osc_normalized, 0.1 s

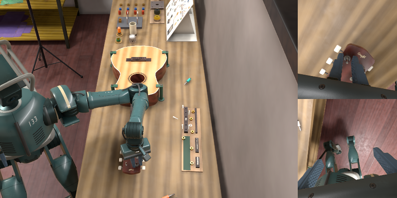R 324 -140 1132, 0 0 -100, 0 -100 0, 110. L 399 380 905, 0 1 -100, -17 -99 -1, 19. Base. Camera 1218 15 2132, -64 34 -69, 48 88 -2

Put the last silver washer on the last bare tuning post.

[0.000, 0.000, 0.000, 0.000, 0.000, 0.000, -1.00, -0.025, 0.081, 0.056, 0.000, 0.000, 0.084, 0.65, 0.000, 0.000, 0.000]
